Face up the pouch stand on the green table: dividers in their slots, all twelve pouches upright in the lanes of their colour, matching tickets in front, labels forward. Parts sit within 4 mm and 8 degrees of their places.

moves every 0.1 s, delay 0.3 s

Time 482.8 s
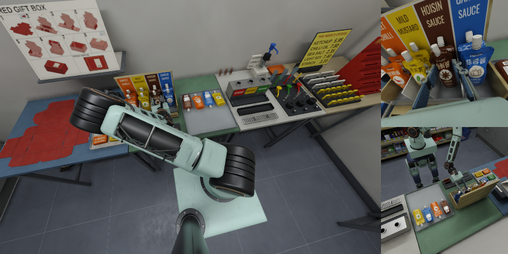C560 R448660397467532589594499535045e448561298

hold
hold
hold
R500500500500500500503
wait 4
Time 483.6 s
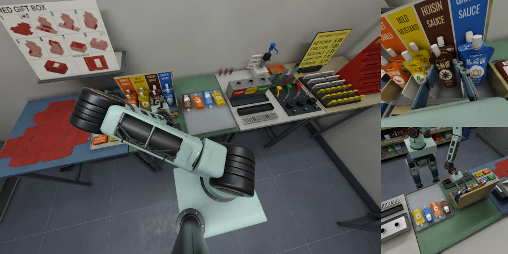C560 R448660397467532589594499535051e448561298

hold
hold
hold
R500500500500500500504
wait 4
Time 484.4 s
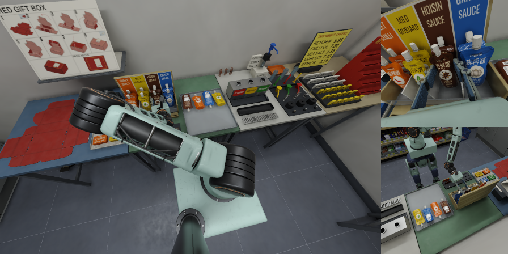C560 R448660397467532589594499535054e448561298

hold
hold
hold
hold
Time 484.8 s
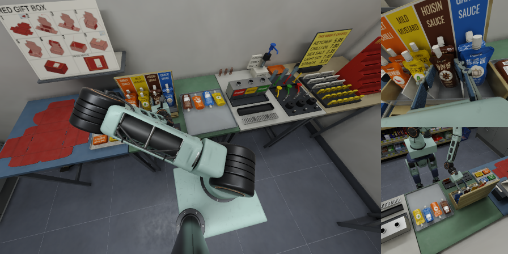C560 R448660397467532589594499535055e448561298

hold
R500500500500500500504
hold
hold
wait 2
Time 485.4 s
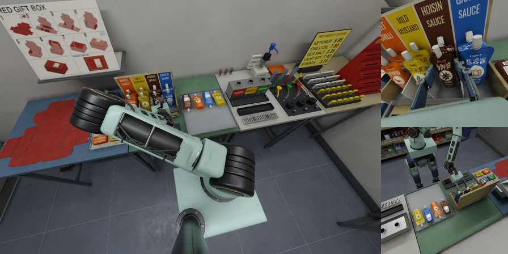C560 R448660397467532589594499535057e448561298

hold
hold
hold
hold
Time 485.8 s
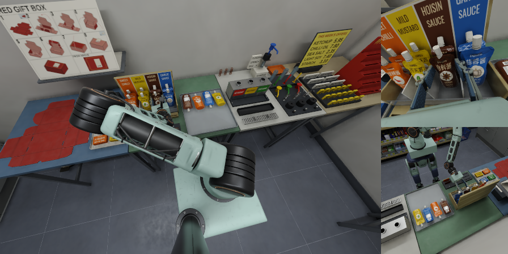C560 R448660397467532589594499535059e448561298

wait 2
R500500499
R501500497
R501499496
R501499495
R502500495
R502500496
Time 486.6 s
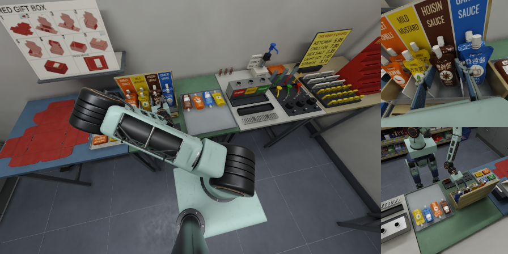C560 R448660396467532589594499535059e448561297

R501500496
R501499495
R502499494
R503498492
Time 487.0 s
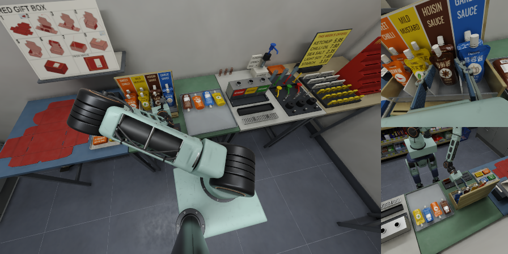C560 R449660395467532589594499535059e447561296

R504496490e501494498
R504495489
R505496490
R503497492
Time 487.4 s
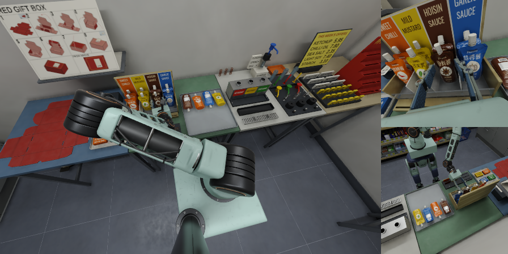C560 R450659391467533589594499535059e447560295

R502498494
R501499497
hold
hold
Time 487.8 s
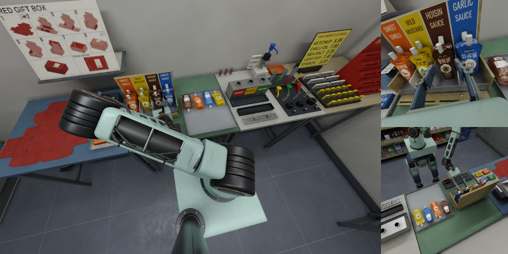C560 R452658387467532589594499535059e447558293

hold
hold
R501497497
R502492493
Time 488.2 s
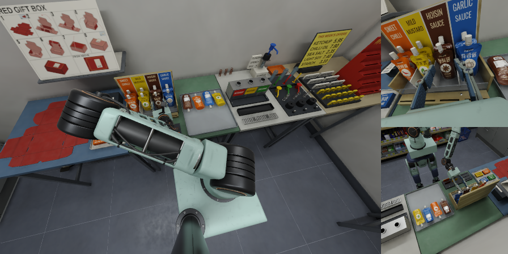C560 R452658387467532589594499535059e447558293

R503486490496504502500
R504483491492510505500
R506482497485520509500
R508483502478527512500
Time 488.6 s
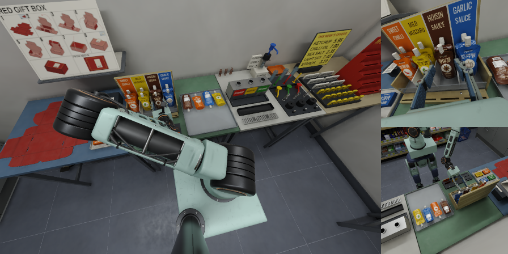C560 R453655385468533589594499534059e447556291

R507485504476528513500
R506487504478526512500
R504490502481522510500
R502495500486516508500
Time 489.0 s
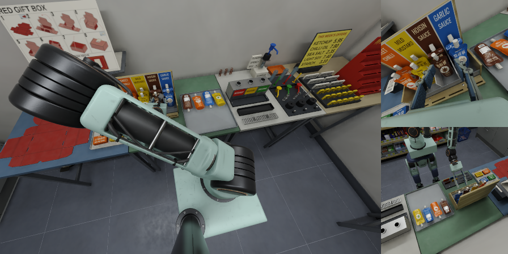C560 R456648384490552585598519500059e458534287

R501497500490511506500
R499496501492509505500
R498494501493509505500
R501494501493509504500e488521491
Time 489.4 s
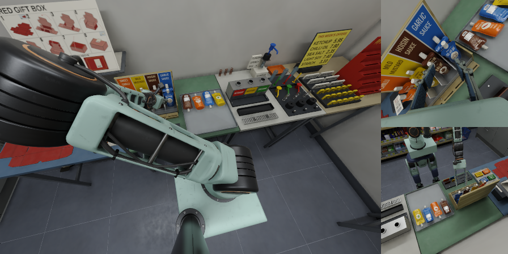C560 R458644385505572569589528465059e461528278

R505495502493510503500e496508503
R504495503491512505496e497506510
R503491508484519509500e497507529
R503486516476528513500e501506556
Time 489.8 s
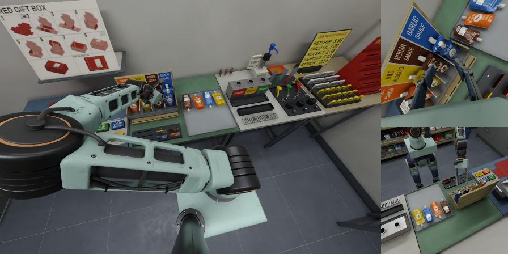C560 R458641386508580560581530450059e450543266

R502483527472533515500e511505580
R501483534473532515500e522506592
R501487530480524512500e526506575
R500491520487515509500e522505549
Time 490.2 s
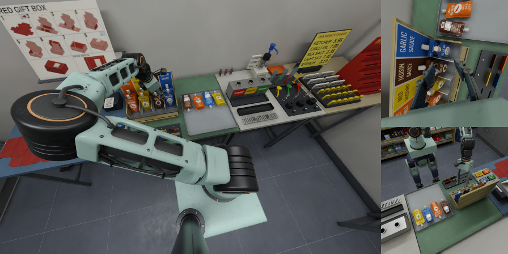C560 R458636391511594532554522419059e449546279

R499495509494508506500
R499498505498504503500
hold
R500500501500500501500
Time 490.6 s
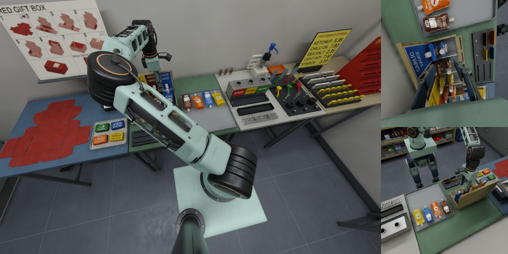C560 R458631401502600503523503403055e458549310

R500500500
hold
hold
R498501495502500501492
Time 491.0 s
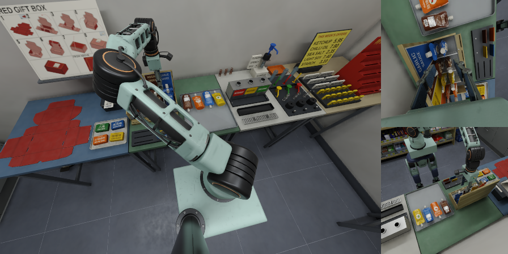C560 R458631402500600502521502402055e460549313

R496502489506500501470
R492501481510500502500
R490501475513500503466
R491507474513500502500e487489448
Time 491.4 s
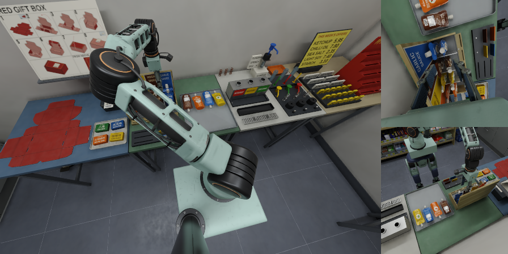C560 R458632400499600505521505402049e459549311

R492517478511500501491e488499458
R494536486508500501500e489509477
R498551493e490518497
R500556498501500500500e490523508
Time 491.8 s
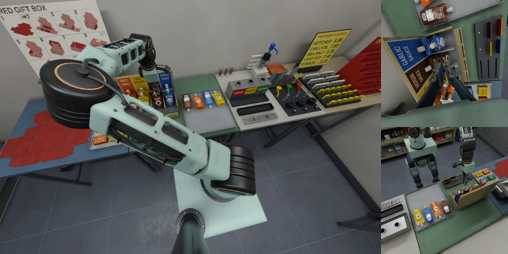C560 R454634390495597523520524405007e454542292

R499553500501500500500e492523512
R499544501e494522512
R499538503e495522512
R499530505e496519511
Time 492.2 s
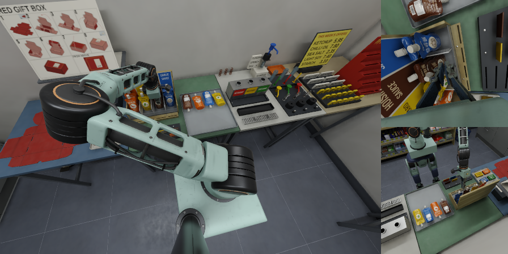C560 R453656387495596529520529406005e450549287

R499525504
R499517504
R499509503
hold
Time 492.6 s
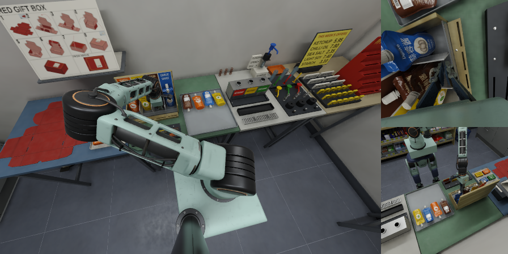C560 R453671389495596529520529407004e447558293

R500501500
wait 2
R500501501
R499501502
R499501503
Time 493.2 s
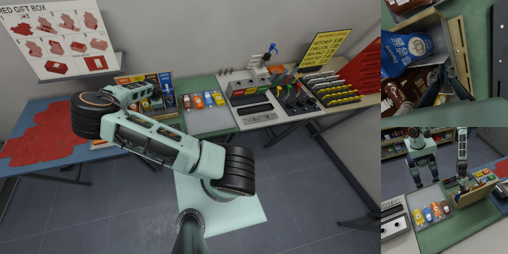C560 R452675390495596529520529407004e447561295

R499500503
R499500502
R498500502
hold
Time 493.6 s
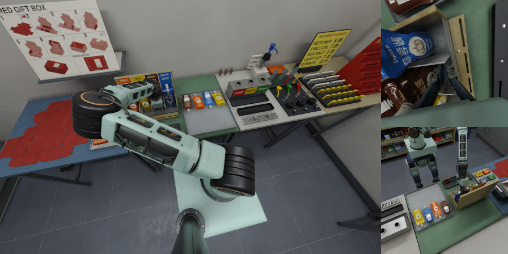C560 R452675391495596529520529407004e447562296

R498500501
R498500501
R498500502
hold
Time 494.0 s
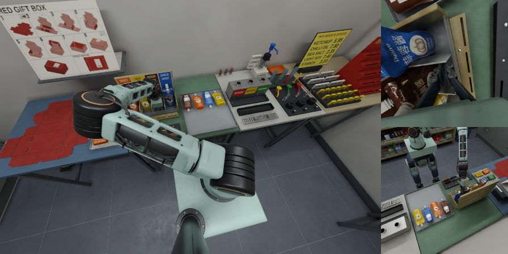C560 R452675391495596529520529407004e447562296

R499500501
hold
hold
hold
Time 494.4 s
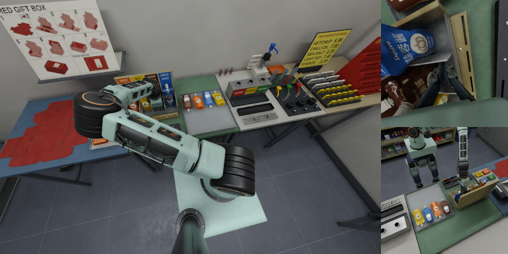C560 R451675392495596529520529407004e447563297

hold
hold
hold
R500500499
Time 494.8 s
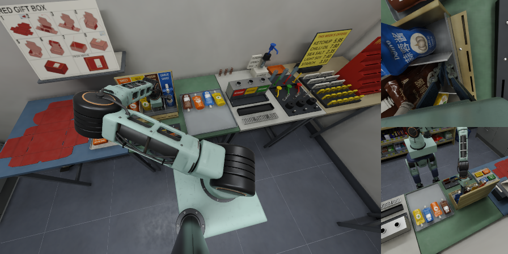C560 R451675392495596529520530407004e447563297

R501499498
R502496496
R502491494
R503480492e501486489
R504468492e502481485
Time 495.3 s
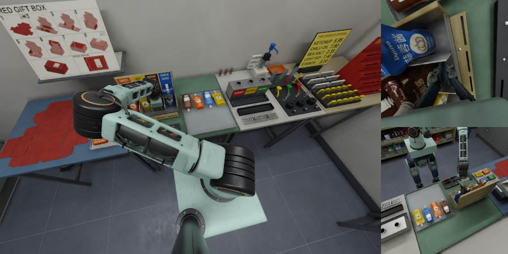C560 R451675391495596529520530407005e447562296

R503457494e505475484
R503449496e508471485
R502442498e509472486
R501439502498500499516e510476491
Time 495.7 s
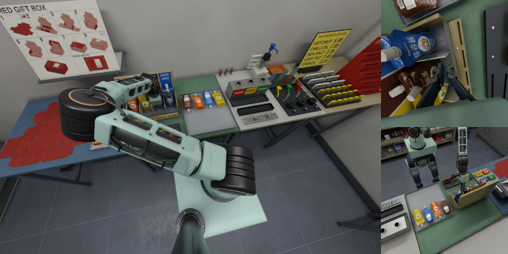C560 R452664388495595529520530407004e448556292

R503449509494500499500e510485508
R506463517490500498539
R509481527487500497500
R511494530485500497529
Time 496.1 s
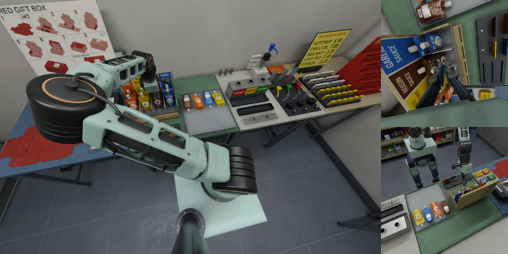C560 R453639388495596527520528406008e452544286

R509500524487500497500
R506500515492500498500
R503499507496500500500
hold
